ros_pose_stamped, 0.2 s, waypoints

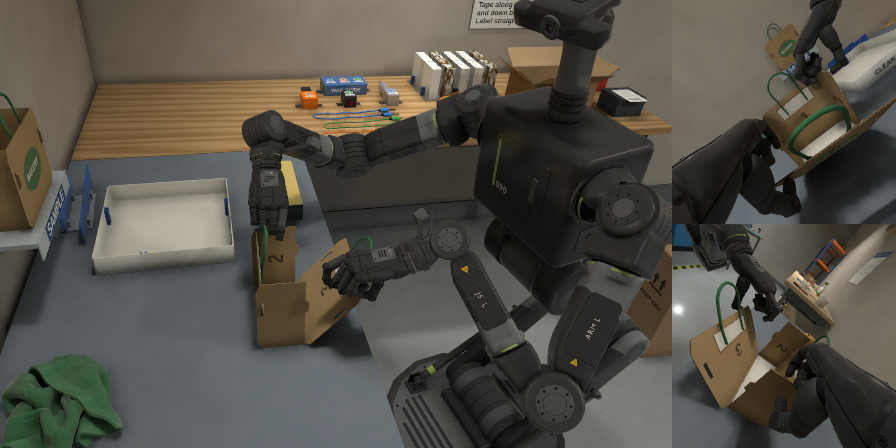R 540 -142 139, 5 21 -98, 20 96 21, 17, tips 17 24 106, 17 70 107, 6 43 74, -10 40 66, -22 39 60. L 465 30 110, 41 -12 -91, -87 26 -42, 29, tips 16 -17 107, 16 -78 108, 6 -44 74, -10 -40 66, -22 -39 59. Base. Camera 790 703 799, -33 -74 -58, -93 37 5
right_pose: {position: {x: 0.5398, y: -0.1418, z: 0.1390}, orientation: {x: 0.103, y: 0.989, z: 0.106, w: 0.016}}
right_gripper: {position: 0.0174}
right_thumb: {thumb_x: 0.0171, thumb_y: 0.0240, thumb_z: 0.1058}
right_index: {index_x: 0.0169, index_y: 0.0696, index_z: 0.1075}
right_middle: {middle_x: 0.0064, middle_y: 0.0432, middle_z: 0.0738}
right_ring: {ring_x: -0.0101, ring_y: 0.0400, ring_z: 0.0661}
right_little: {little_x: -0.0216, little_y: 0.0393, little_z: 0.0596}
left_pose: {position: {x: 0.4648, y: 0.0299, z: 0.1105}, orientation: {x: -0.582, y: 0.784, z: -0.173, w: 0.131}}
left_gripper: {position: 0.0289}
left_thumb: {thumb_x: 0.0164, thumb_y: -0.0166, thumb_z: 0.1070}
left_index: {index_x: 0.0161, index_y: -0.0775, index_z: 0.1078}
left_middle: {middle_x: 0.0063, middle_y: -0.0436, middle_z: 0.0743}
left_ring: {ring_x: -0.0096, ring_y: -0.0405, ring_z: 0.0664}
left_little: {little_x: -0.0217, little_y: -0.0395, little_z: 0.0594}
base: {forward: 0.0000, left: 0.0000, turn_left: 0.000}

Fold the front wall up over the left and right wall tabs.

right_pose: {position: {x: 0.5396, y: -0.1409, z: 0.1310}, orientation: {x: 0.102, y: 0.989, z: 0.103, w: 0.010}}
right_gripper: {position: 0.0176}
right_thumb: {thumb_x: 0.0170, thumb_y: 0.0240, thumb_z: 0.1060}
right_index: {index_x: 0.0169, index_y: 0.0702, index_z: 0.1073}
right_middle: {middle_x: 0.0056, middle_y: 0.0450, middle_z: 0.0808}
right_ring: {ring_x: -0.0107, ring_y: 0.0401, ring_z: 0.0661}
right_little: {little_x: -0.0211, little_y: 0.0385, little_z: 0.0592}
left_pose: {position: {x: 0.4970, y: 0.0248, z: 0.1332}, orientation: {x: -0.607, y: 0.758, z: -0.184, w: 0.152}}
left_thumb: {thumb_x: 0.0163, thumb_y: -0.0171, thumb_z: 0.1069}
left_index: {index_x: 0.0161, index_y: -0.0768, index_z: 0.1079}
left_middle: {middle_x: 0.0065, middle_y: -0.0433, middle_z: 0.0749}
left_ring: {ring_x: -0.0096, ring_y: -0.0405, ring_z: 0.0666}
left_little: {little_x: -0.0216, little_y: -0.0395, little_z: 0.0594}
base: {forward: 0.0001, left: -0.0001, turn_left: 0.000}
